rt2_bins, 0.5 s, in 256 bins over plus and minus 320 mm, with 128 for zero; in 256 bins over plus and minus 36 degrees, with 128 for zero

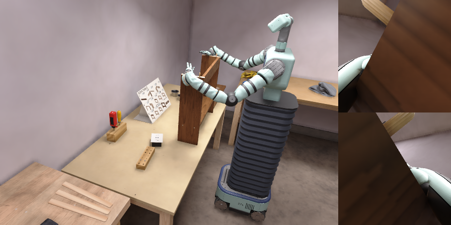R 547 -217 1233, 28 69 -67, 22 63 74, 24, tips 47 87 62, 22 118 84, 4 129 86. L 551 218 1232, 27 -69 -67, -22 64 -74, 25, tips 46 -87 63, 23 -120 81, 3 -129 86. Base. Camera 145 1764 1787, 29 -83 -47, -94 -35 4

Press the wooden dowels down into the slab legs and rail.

0 129 129 137 135 127 129 178 127 128 128 128 128 128 128 128 128 128 128 137 121 127 126 176 129 128 128 128 128 128 128 128 128 128 128 128
